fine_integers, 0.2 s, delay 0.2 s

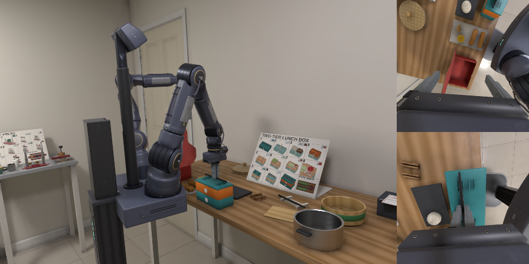R 341 -124 132, 0 0 -100, -99 -11 0, 6. L 356 239 382, 0 0 -100, -93 -36 0, 110. Base. Camera -331 -1223 559, 47 87 -16, 88 -48 -5
34068,-12363,13248,23341,-20989,-19,644,35575,23872,38217,-25908,17766,18,11000,0,0,0

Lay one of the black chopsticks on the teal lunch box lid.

34037,-12312,12070,23352,-20999,-9,404,35537,23878,38228,-25895,17762,36,11000,4,0,0
